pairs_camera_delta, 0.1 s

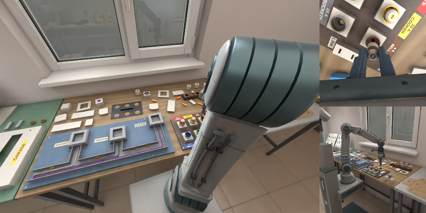R 246 29 620, 0 72 70, -76 -45 46, 19. Base. Camera 550, 0 -71 -70

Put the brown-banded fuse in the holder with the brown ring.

position x=+0 y=+6 z=+6 grip=-19
